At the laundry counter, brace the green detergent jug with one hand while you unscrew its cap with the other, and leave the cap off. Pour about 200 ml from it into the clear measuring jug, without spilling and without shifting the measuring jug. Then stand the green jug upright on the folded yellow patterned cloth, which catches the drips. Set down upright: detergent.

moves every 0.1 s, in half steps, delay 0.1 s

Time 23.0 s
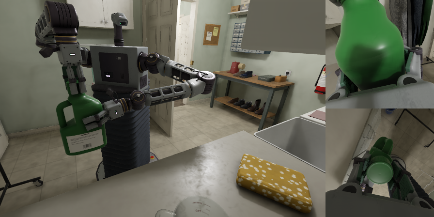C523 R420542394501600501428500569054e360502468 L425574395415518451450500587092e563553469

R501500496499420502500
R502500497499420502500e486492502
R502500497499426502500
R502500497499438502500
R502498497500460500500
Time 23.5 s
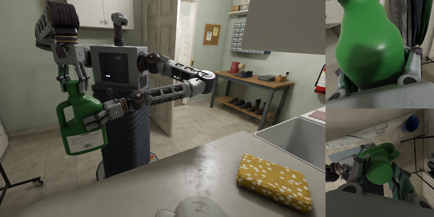C523 R420541394500600500400500503054e359503468 L425574395415519451450500587092e563552469

R502496497502482501500
R502496497
R502498497500500500500
hold
hold
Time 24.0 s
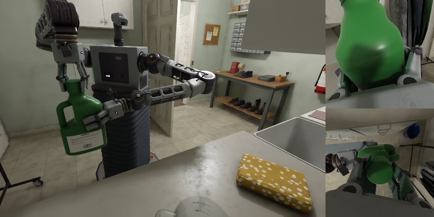C523 R420541394500600500401500490054e360503468 L425574395415518451450500587092e563553469

R502502497500500500517
hold
hold
hold
hold
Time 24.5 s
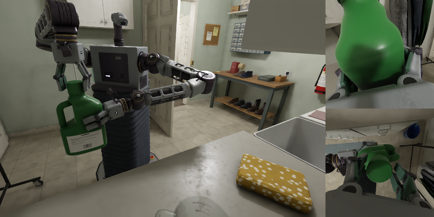C523 R420541394500600500401500490072e359503468 L425574395415518451450500587092e563553469

R502500494490498500500
R502498494472494497500
R502498494462490494500
R501496496456488492500
R502496494452486491500
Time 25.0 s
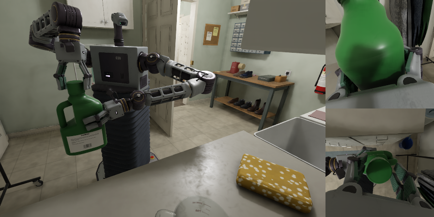C523 R420540393503598479401500484072e350501470 L425574395415518451451500587092e563553469

R503498492450486490500
R505498494447486487500
R505496494444484485500
R504494495447484484500
R502496497454486485500
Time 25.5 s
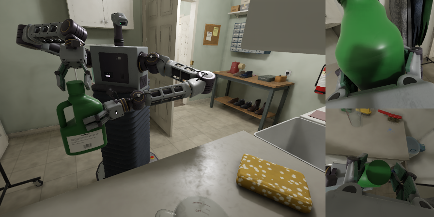C523 R421539392519574435404499471072e328501478 L425574395415518451450500587092e563552469

R504498498473492489500
hold
hold
R502502497500500500500
hold
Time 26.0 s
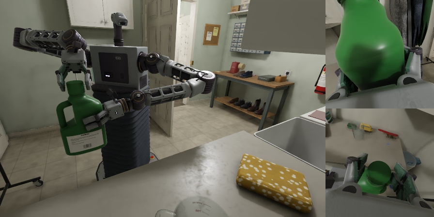C523 R421538392526561425406500467072e320504482 L425574395415518451450500587092e563553469

hold
hold
hold
R502500497500500500473
hold
hold
